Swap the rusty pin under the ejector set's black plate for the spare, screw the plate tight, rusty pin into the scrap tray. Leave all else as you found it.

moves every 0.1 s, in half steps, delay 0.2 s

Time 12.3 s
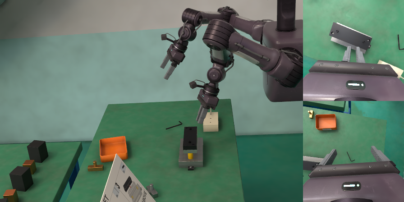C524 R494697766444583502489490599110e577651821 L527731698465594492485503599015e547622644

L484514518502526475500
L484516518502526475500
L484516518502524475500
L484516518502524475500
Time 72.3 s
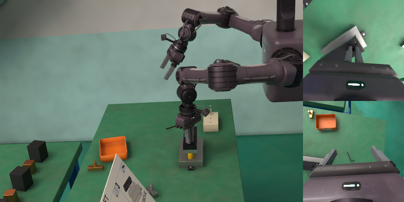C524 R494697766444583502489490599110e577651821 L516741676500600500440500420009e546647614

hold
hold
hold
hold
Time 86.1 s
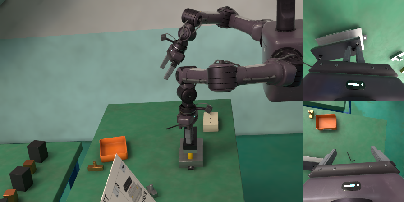C524 R494697766444583502489490599110e577651821 L516741676500600500451500413015e546647613

L501500498500608500500e500480512
L501500498500608500500
L503498499500608500500
L503498499500608500500e500480514
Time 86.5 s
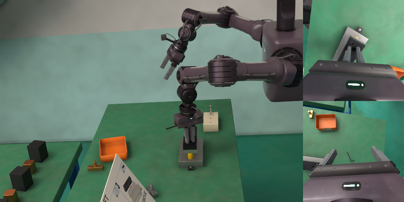C524 R494697766444583502489490599110e577651821 L516741676500600500402500478015e546642615

L503498499500608500500
L501498498500608500500
L501498498500608500500e498494506
L503498499500608500500
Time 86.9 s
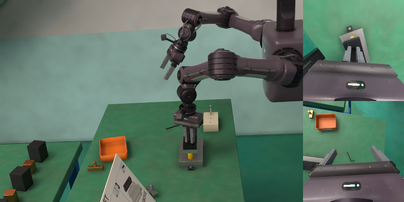C524 R494697766444583502489490599110e577651821 L516741676500600500425500566015e547637618

L503500499500608500500e498500503
L503500499500608500500
L501498498500608500500e499500502
L501498498502608501500e498508499
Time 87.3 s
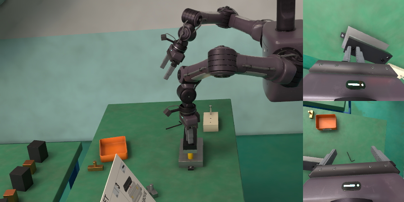C524 R494697766444583502489490599110e577651821 L516741676500600500489500599015e547636618

L503500499500606500500
L504498498500608500500e498502503
L503498499500608500500
L503500499500608500500e496508502
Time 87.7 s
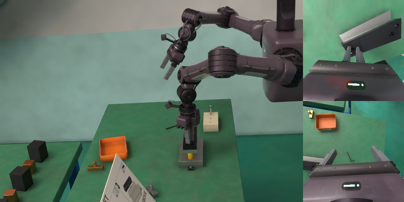C524 R494697766444583502489490599110e577651821 L516741676500600500573500568015e547636618

L501498498500600500500
L502498497500562500500
L503498499
hold
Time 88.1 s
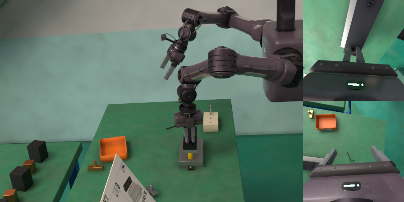C524 R494697766444583502489490599110e577651821 L516741676500600500600500504015e547636618

L503500499500500500485
hold
hold
hold
hold
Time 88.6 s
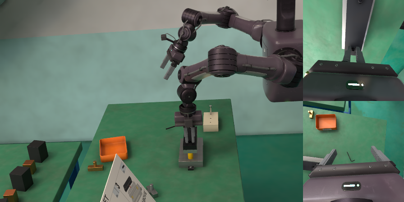C524 R494697766444583502489490599110e577651821 L516741676500600500600500494015e547635618

hold
L503498499501492498500
L503498499501452498500
L503498499500412500500
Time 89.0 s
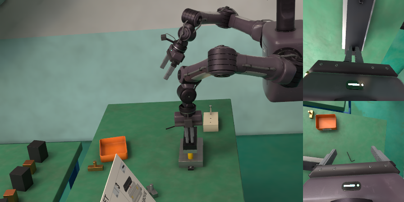C524 R494697766444583502489490599110e577651821 L516741676500600500600500495009e547635618

L503498499500396500500
L503498499500394500500
L503498499500392500500
L503498499500392500500e497518493
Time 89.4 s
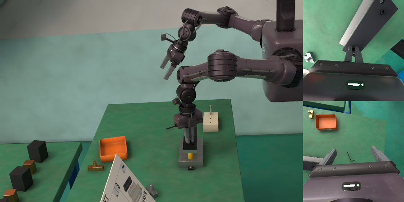C524 R494697766444583502489490599110e577651821 L516741676500600500587500549008e546639616

L503498499500392500500
L503498499500392500500
L503498499500392500500e498516496
L503498499500392500500e497498508
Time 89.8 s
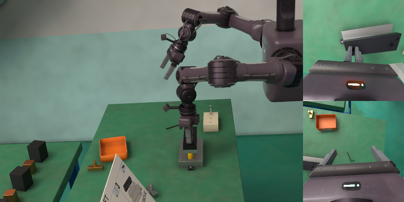C524 R494697766444583502489490599110e577651821 L516741676500600500512500599008e546645613

L503498499500392500500
L503498499500392500500e497504505
L503498499500392500500e497492508
L503498499500392500500
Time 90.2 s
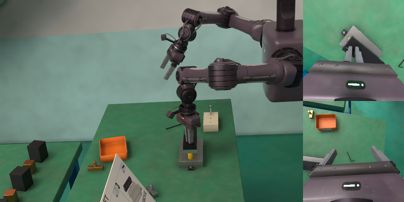C524 R494697766444583502489490599110e577651821 L516741676500600500442500582008e546646613

L503498499500392500500e498502503
L503498499500392500500e498494506
L503498499500392500500
L503498499500392500500e497502505
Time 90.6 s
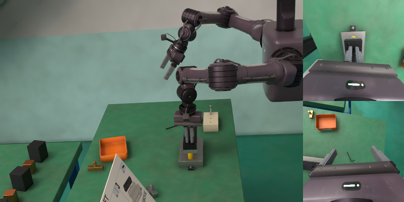C524 R494697766444583502489490599110e577651821 L516741676500600500401499512008e546646613

L503498499500392500500e497494508
L503498499500392500500
L503498499500392500500e497510501
L503498499500400500510e497494508
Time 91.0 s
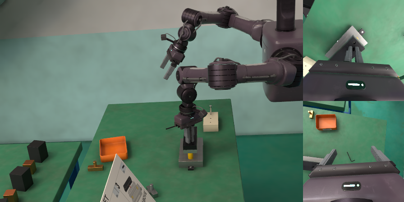C524 R494697766444583502489490599110e577651821 L516741676500600500425499434008e546645614

L503498499500438500506
hold
hold
hold
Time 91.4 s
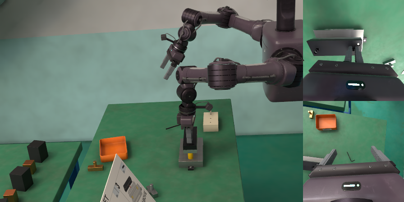C524 R494697766444583502489490599110e577651821 L516741676500600499483499401008e546645614

hold
hold
hold
L503500499502546501500e501492503
L503500499500592500500
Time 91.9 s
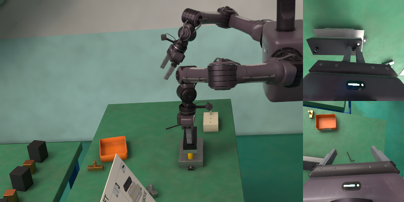C524 R494697766444583502489490599110e577651821 L516741676500600499484499401014e546645614

L503498499500606500500e500480512
L501498498500608500500
L501498498500608500500
L503498499500608500500e500478514
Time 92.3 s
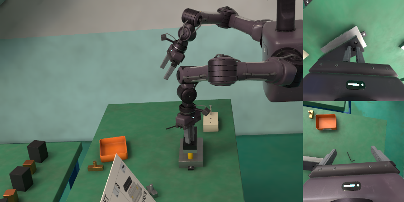C524 R494697766444583502489490599110e577651821 L516741676500600500420500440014e546641615

L504500498500608500500
L503498499500608500500
L501498498500608500500
L501498498500608500500e498496506
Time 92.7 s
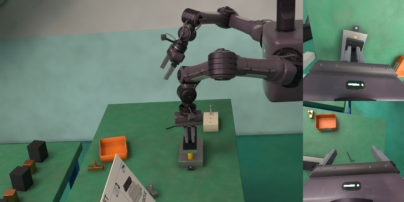C524 R494697766444583502489490599110e577651821 L516741676500600500400500509014e547638617

L503498499500608500500
L503500499500608500500e497504501
L503500499502608501500
L501500498502608501500e498506499
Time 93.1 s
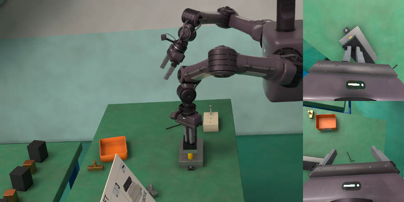C524 R494697766444583502489490599110e577651821 L516741676500600500440500580014e547636618

L501498498500608500500
L503498499500608500500e497502505
L503498499500608500500
L503498499500608500500e498498506
